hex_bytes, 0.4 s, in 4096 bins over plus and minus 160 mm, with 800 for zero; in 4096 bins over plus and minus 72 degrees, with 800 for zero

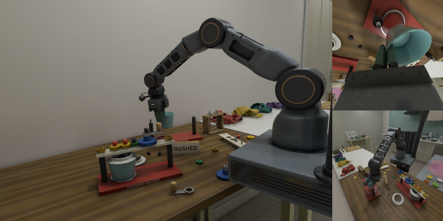R -40 227 987, 8 99 15, 45 -17 88, 7. Base. Camera 365, -1 19 98, 100 6 0

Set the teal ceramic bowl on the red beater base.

82180C9F8800800800F0F800800800
